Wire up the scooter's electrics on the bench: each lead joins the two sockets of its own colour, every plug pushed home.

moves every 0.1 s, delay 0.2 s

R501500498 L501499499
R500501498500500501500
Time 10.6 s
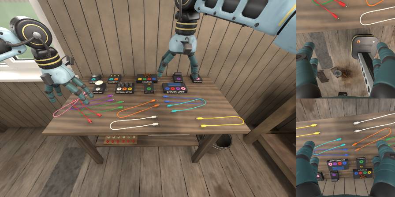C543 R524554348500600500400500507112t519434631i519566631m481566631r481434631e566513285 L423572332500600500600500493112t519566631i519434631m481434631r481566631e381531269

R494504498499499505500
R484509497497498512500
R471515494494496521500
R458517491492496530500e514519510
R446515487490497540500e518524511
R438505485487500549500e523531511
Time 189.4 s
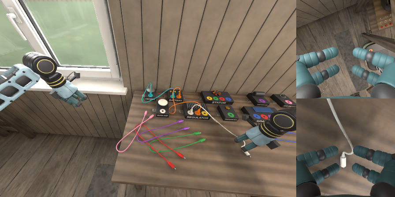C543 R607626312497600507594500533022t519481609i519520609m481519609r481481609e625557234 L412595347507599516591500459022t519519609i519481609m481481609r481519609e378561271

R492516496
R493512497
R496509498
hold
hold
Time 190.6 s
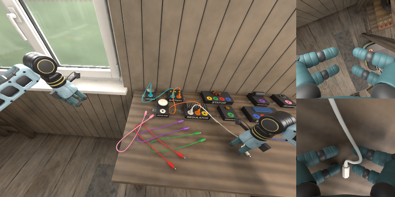C543 R605634311500600503594499533021t519482609i519519609m481518608r481483608e624564237 L412595347507599516591500459022t519519609i519481609m481481609r481519609e378561272

Rt500504501i500496501r500503502
Rt500504501i500496501m500499502r500501502
Rt500504501i500496501m500502502r500498502
Rt500505500i500495500
Rt500505500i500495500m500502501
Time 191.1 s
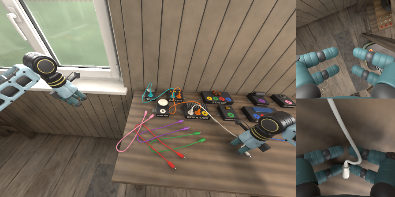C543 R605634311500600503594499533005t519490609i519512609m481514608r481487608e625564237 L412595347507599516591500459022t519519609i519481609m481481609r481519609e378561272

Rt500505500i500495500
Rt500505500i500495500
Rt500505500
Ri500495500
hold
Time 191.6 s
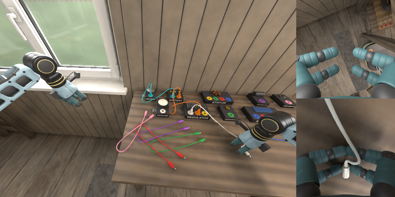C543 R605634311499600503594499533000t519496609i519507609m481514608r481487608e625564237 L412595347507599516591500459022t519519609i519481609m481481609r481519609e378561272

Ri500494499
hold
Rt500507493i500489491m500490494r500509494
Rt500513487i500481481m500482485r500518485
Rt500517482i500476472m500477477r500523477
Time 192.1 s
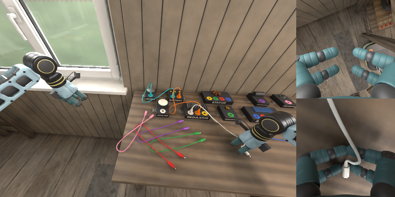C543 R605634312499600504594499533000t519496610i519507610m481515608r481486608e625564237 L412595348507599516591500459022t519519609i519481609m481481609r481519609e378561272

Ri500477474m500479479r500521479
Rm500480480r500520480
hold
hold
R500495499
R500485500
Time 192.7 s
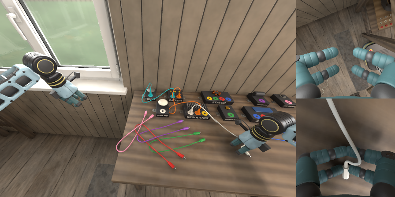C543 R605634311499600504594499533000t519498608i519506608m481511606r481489606e624564237 L412595347507599516591500459022t519519609i519481609m481481609r481519609e378561271

R499470500502499500500
R496457501504499502500
R487445506509498505500
R476440513514496509500
R460449522518495512500
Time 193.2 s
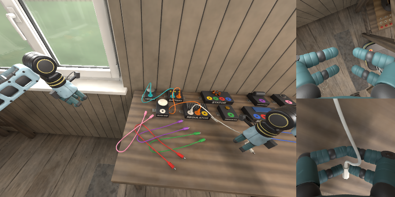C543 R604624312498600507594500534000t519498608i519506608m481511606r481489606e625559235 L411595347507599516591500459022t519519609i519481609m481481609r481519609e377561271

R448463530521494514500
R441477534523494515500
R439484536525494516500
R439488535527494517500
R439488534528494517500
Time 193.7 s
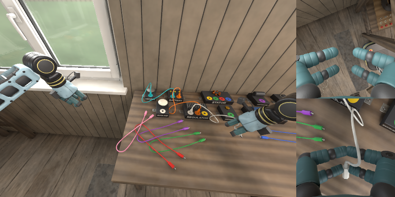C543 R585606324480592533591505542000t519498608i519506608m481511606r481489606e625555234 L412595347507599516591500459022t519519609i519481609m481481609r481519609e378561271

R440489533529494516500
R440489533529494516500
R440489533529495515500
R439489533529496515500
R439489532529497514500
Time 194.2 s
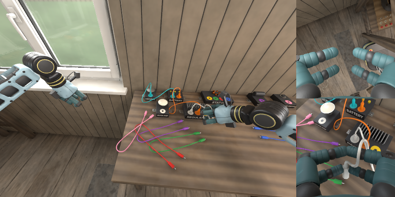C543 R559601339457565562585507552000t519498608i519506608m481511606r481489606e624567239 L412595347507599516591500459022t519519609i519481609m481481609r481519609e378561271

R439491532528497514500
R438497533526498513500
R438504533524498512500
R443516530519499510500
R451524526514500508500
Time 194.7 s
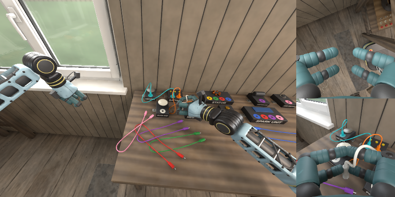C543 R532597354444527578582502558000t519498608i519506608m481511606r481489606e611592250 L412595347507599516591500459022t519519609i519481609m481481609r481519609e378561271

R464526518508500505500
R475522512
R487514506
hold
R499502499
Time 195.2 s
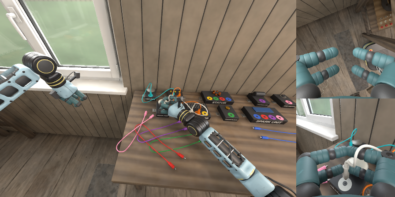C543 R515605364442509581581500559000t519498608i519506608m481511606r481489606e591608256 L412595347507599516591500459022t519519609i519481609m481481609r481519609e378561271

hold
hold
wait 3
R502499499
hold
hold
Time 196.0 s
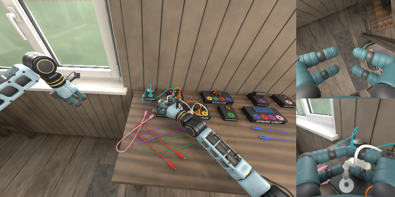C543 R514606364442509581581500558000t519498608i519506608m481511606r481489606e589609257 L412595347507599516591500459022t519519609i519481609m481481609r481519609e378561271

hold
R500503500
R500506500
R500509500
R501509499500500499500
R501509499
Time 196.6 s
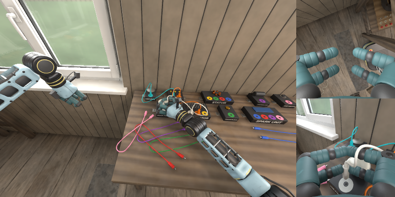C543 R515607364442509581581500558000t519498608i519506608m481511606r481489606e589609257 L412595347507599516591500459022t519519609i519481609m481481609r481519609e378561271

R501508499
R500507500499500500500t500514486i500479477m500481482r500519482
R500506500t500511488i500482481m500484486r500516486
R500505501t500508491i500486486m500487490r500513490
R500504500t500505494i500490491m500491494r500509494
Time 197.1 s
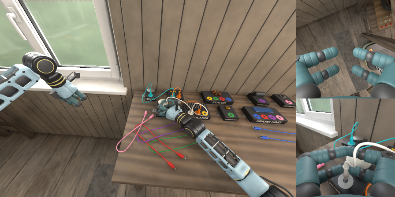C543 R515611365442510581581499558000t519497608i519506608m481511606r481489606e589609256 L412595347507599516591500459022t519519609i519481609m481481609r481519609e378561271

R500504499t500502497i500495495m500495498r500505497
R501504499t500499500i500500499m500500501r500501500
R501504499t500499500i500502499m500501500r500499500
Rt500499500i500502500
Rt500503498i500496497m500495497r500505497
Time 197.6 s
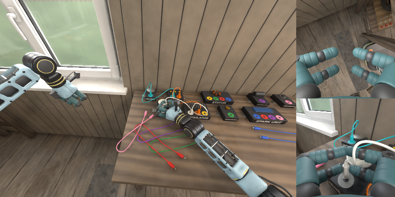C543 R514613365442510581581500558000t519495608i519507608m481513608r481488608e589610257 L412595347507599516591500459022t519519609i519481609m481481609r481519609e378561271

Rt500510491i500485487m500485488r500515488
Rt500515486i500479477m500479480r500522479
Rt500515486i500479477m500479479r500521478
Rm500480480r500520479
R501501498i500479478
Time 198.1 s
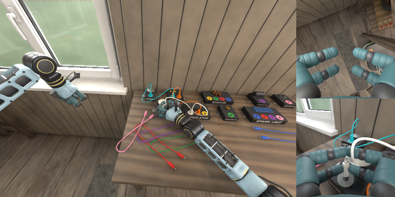C543 R514614365442511581581500558000t519497606i519506606m481511607r481489607e589610257 L412595347507599516591500459022t519519609i519481609m481481609r481519609e378561271

R502503496
R503505495
R503507495t500515487i500479478
R503509496
R503510496t500515487i500478478
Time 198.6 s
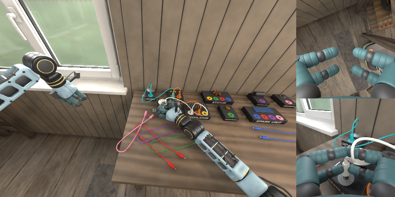C543 R515614364442510581581500558000t519497606i519506606m481511606r481490607e589610256 L412595347507599516591500459022t519519609i519481609m481481609r481519609e378561271

R502511497t500514487i500479477
R502513497t500511490i500482482m500483485r500517484
Rt500509492i500485486m500487490r500513489
R501511499t500506495i500489490m500491493r500509493
Rt500504497i500492494m500495496r500505496
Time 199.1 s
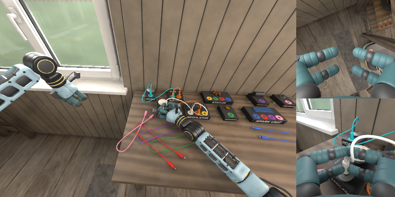C543 R515616364442510581581499558000t519498607i519506607m481510606r481491606e589610256 L412595347507598516591500459022t519519609i519481609m481481609r481519609e378561272

Rt500510491i500484485m500486488r500514488
Rt500515485i500479476m500481480r500519480
Rm500481481r500519481
Rt500515486i500479477
R500504500500500500500
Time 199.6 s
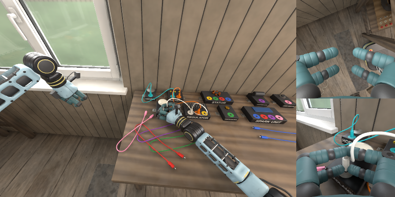C543 R515617364442511581581500558000t519497607i519506607m481511606r481490606e589610256 L412595348507599516591500459022t519519609i519481609m481481609r481519609e378561272

R501504499497500497500i500478477
R501504499493500494500
R501504499488500491500e505493509
R502503498484500489500e507489513
R502502497482500488500t500515486
R503502496480500487500m500481480r500519480
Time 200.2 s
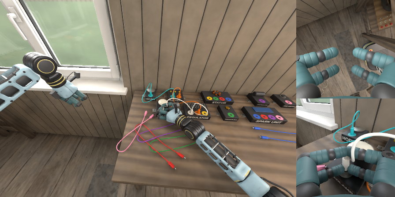C543 R515617363443520580581499558000t519498607i519506607m481511606r481491606e590609257 L412595347507599516591500459022t519519609i519481609m481481609r481519609e378561272

R503501496480500486500
R502501497480500486500m500487489r500512489
R501501497482500487500i500477476
R501501498484500489500
R501501498487500491500m500487488r500513488
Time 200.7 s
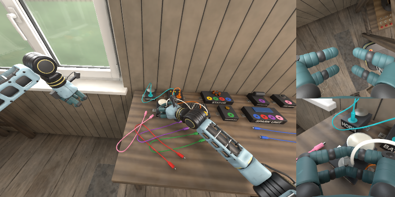C543 R516618362450551570581499559000t519498607i519506607m481505602r481496602e591603265 L412595347507599516591500459022t519519609i519481609m481481609r481519609e378561271

R501501498490500493500
hold
hold
hold
hold
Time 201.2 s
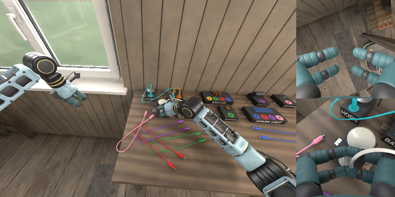C543 R517619361458569559581499559000t519498607i519506607m481505603r481496603e589599273 L412595347507599516591500459022t519519609i519481609m481481609r481519609e378561271

R501503499
R502504498
R502505498
R502505497
R502506497
R502507497
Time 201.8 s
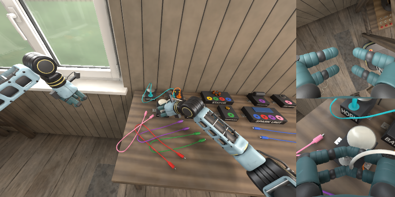C543 R517619361458569559581499559000t519498607i519506607m481505603r481496603e589599273 L412595347507599516591500459022t519519609i519481609m481481609r481519609e378561271

R502508498t500515487
R502509499
hold
hold
hold
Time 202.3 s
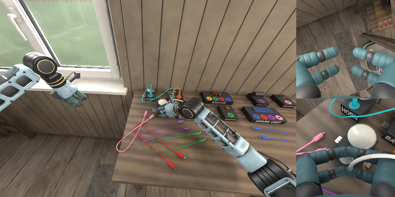C543 R517619361458569559581499559000t519498606i519506607m481505603r481496603e590599272 L412595348507598516591500459022t519519609i519481609m481481609r481519609e378561272

R501509500
R501510500
R501511500
R501512500
hold
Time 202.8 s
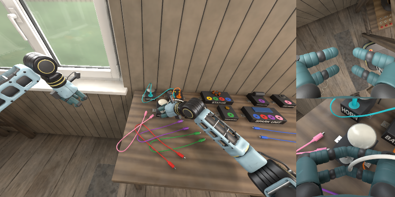C543 R518620361458569559581499559000t519498606i519506607m481505603r481496603e590599272 L412595348507598516591500459022t519519609i519481609m481481609r481519609e378561272

hold
R501504499i500478477m500487488
R501500499500500500500t500507494i500485486m500494495r500506495
R501498499t500489503i500504500m500509505r500491505
R501497499t500480505i500519504m500521508r500479508
R500497499t500476505i500523504m500521508r500478508e502498501
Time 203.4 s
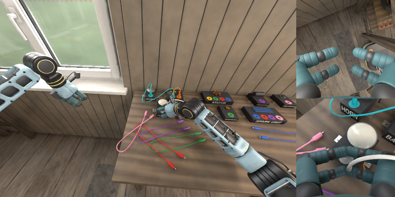C543 R518620360458569559581499559000t519498606i519506608m481505603r481496603e590600272 L412595347507599516591500459022t519519609i519481609m481481609r481519609e378561272

R500496498t500478504i500518504e502497501
R501496498t500490501e502497501
R501496498t500498501
R501497498
R502498497
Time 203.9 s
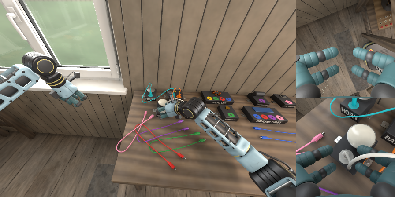C543 R518619360458569559581499559038t519472612i519527612m481526611r481474612e590599271 L412595347507599516591500459022t519519609i519481609m481481609r481519609e378561271

R503499495
R504499494
R506499492
R507500491
R507500489
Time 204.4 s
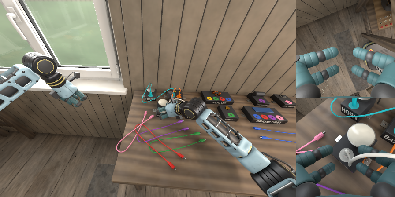C543 R518618359458569559581499559039t519472612i519527612m481527612r481473612e591599271 L412595347507599516591500459022t519519609i519481609m481481609r481519609e378561271

R508499488
R509497487
R510497486
R511497485
R510496485
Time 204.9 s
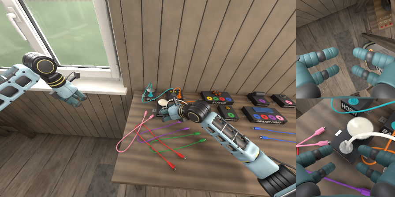C543 R521618354458569559581499559039t519472612i519528612m481527612r481473612e595599267 L412595347507599516591500459022t519519609i519481609m481481609r481519609e378561271

R510495486
R509493487
R506495491
hold
hold
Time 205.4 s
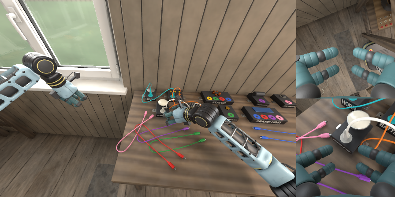C543 R525616349458569559581499559039t519472612i519528612m481527612r481473612e600597263 L412595347507599516591500459022t519519609i519481609m481481609r481519609e378561271

hold
R501492499t500503497i500497497m500497497r500503497
R499484500498500498500t500502499i500497499m500497499r500503499
R491479503494496492500t500509495i500486493m500486493r500514493
R481479506490491484500t500503499i500497499m500496499r500503499
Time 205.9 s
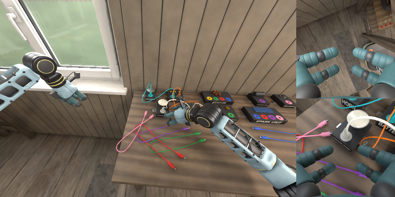C543 R526614348458569559581499559036t519474611i519526611m481526611r481474611e601597262 L412595347507599516591500459022t519519609i519481609m481481609r481519609e378561271

R473485507489481476500i500496499m500496499r500504499
R469491506490472471500t500504498i500495498m500495498r500505498
R469496504492464470500t500511493i500485491m500486491r500515491
R471499502492460471500t500503499i500496499m500497499r500503499
R474501501491457474500t500499502i500504503m500504503r500496503
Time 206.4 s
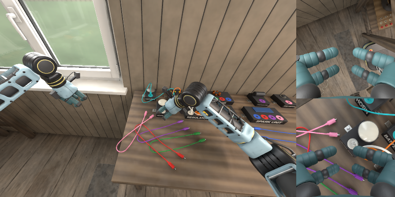C543 R517608350469586540562486577021t519480608i519518608m481517607r481483608e590590279 L412595347507599516591500459022t519519609i519481609m481481609r481519609e378561271

R476503501491455476500
R477504501490454480500
R478506500490453483500
R479510500490453486500
R480515500491453489500t500499500
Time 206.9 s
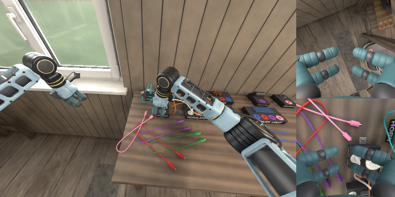C543 R506610350487598513495487599021t519482609i519518609m481518609r481482609e572577294 L412595347507599516591500459022t519519609i519481609m481481609r481519609e378561271

R483522500494459493500
R486528501498466497500
R490528501500479500500
R494524501
R497515500
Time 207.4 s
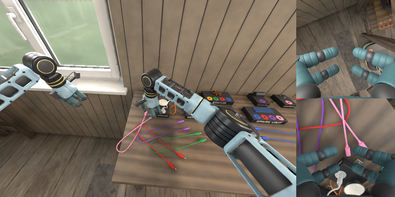C543 R498619350497600498438500578022t519481609i519519609m481519609r481481609e555571298 L412595347507599516591500459022t519519609i519481609m481481609r481519609e378561271

R499508500
R500502499501500500500
hold
hold
hold
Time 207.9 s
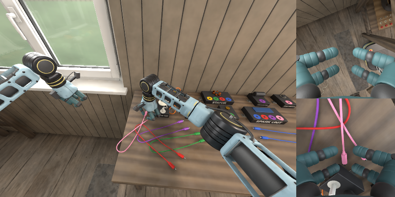C543 R497624351497600498434500575022t519481609i519519609m481519609r481481609e552573297 L412595347507599516591500459022t519519609i519481609m481481609r481519609e378561271

R501502498499499502500
R501506497497499503500
R502512496495498505500
R502517496494497506500
R502519496
R501519497497498503500
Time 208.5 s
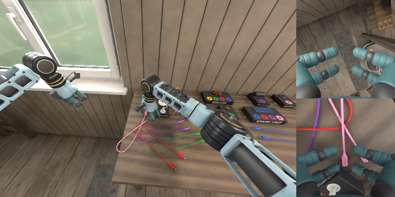C543 R497626350494600495433500574022t519481609i519519609m481519609r481481609e552574297 L412595347507599516591500459022t519519609i519481609m481481609r481519609e378561271

R501515498
R501511498
hold
R501505499m500501501
hold
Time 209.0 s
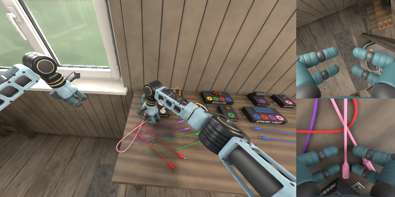C543 R497633350490599490431500572022t519481609i519519609m481518608r481482608e551577296 L412595347507599516591500459022t519519609i519481609m481481609r481519609e378561271

R501504499r500499502
hold
Rm500502503r500499503
Rt500505500i500495500m500497502r500503502
hold
Rt500505500i500495500m500496501r500504501
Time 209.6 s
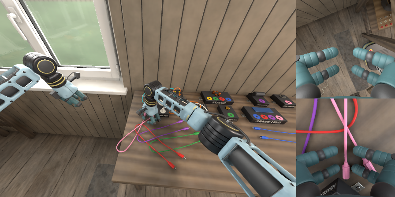C543 R497633350491599491431500572022t519481609i519519609m481518608r481482608e551577296 L412595347507599516591500459022t519519609i519481609m481481609r481519609e378561271

Rt500505500i500495500m500496501r500504501
Rt500505501i500495500m500497502
Rt500505500i500495500m500497502r500503502
Rt500505500i500495500m500502502r500498502
Rt500505500i500495500
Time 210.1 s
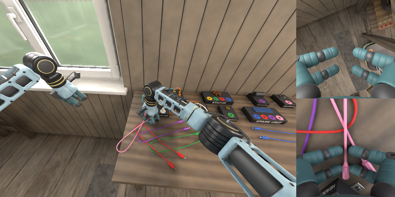C543 R497634350491599491431500572007t519489609i519512609m481513607r481487607e551577296 L412595347507599516591500459022t519519609i519481609m481481609r481519609e378561271

Rt500505500i500495500
Rt500505500i500495500
Rt500506499i500494499
Rt500504496i500494495m500497499r500503499
Rt500511490i500483485m500487492r500513492
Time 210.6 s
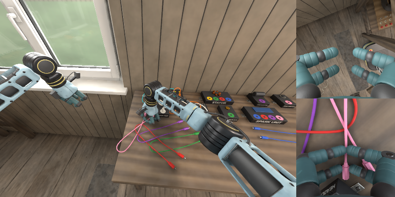C543 R497634350490599491431500572000t519494611i519508611m481513607r481487607e551577296 L412595347507599516591500459022t519519609i519481609m481481609r481519609e378561271

Rt500516482i500476473m500479482r500521482
Rt500517482i500475471m500478480r500522480
Ri500476472
hold
Rr500520481
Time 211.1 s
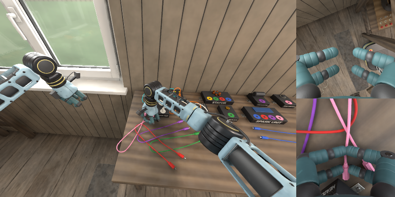C543 R497634350490599491431500572000t519495609i519506609m481511606r481489606e551577296 L412595347507599516591500459022t519519609i519481609m481481609r481519609e378561271

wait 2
R501494499
R501484499e503492502
R500469498501502501500e508487505
R498455496501504503500
R494442491501509508500
R490433487501514512500
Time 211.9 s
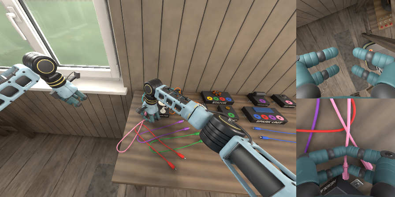C543 R497629350490599491431500573000t519495609i519506609m481510606r481489606e553575296 L412595347507599515591500459022t519519609i519481609m481481609r481519609e378561270

R487429484501519516500
R485429482501521519500
R484431481499523521500
R484432480498523523500e516499499
R485431481496523523500e512498499
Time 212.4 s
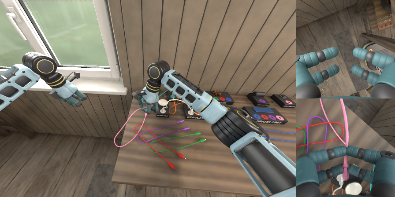C543 R491602345471596497449487585000t519495609i519506609m481510606r481489606e562572298 L412595347507599516591500459022t519519609i519481609m481481609r481519609e378561271

R486431481494522524500e509496500
R487430483492522524500
R489430484491521524500
R490430487489521524500
R492430489487520524500
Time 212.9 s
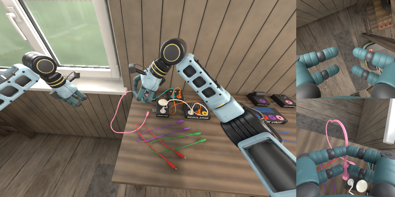C543 R484572338442581507486482597000t519495609i519506609m481510606r481489606e567571297 L412595347507599516591500459022t519519609i519481609m481481609r481519609e378561271

R494429491485520524500
R496429492483519523500
R497430492482518523500
R498430492482516524500
R503432488482515524500
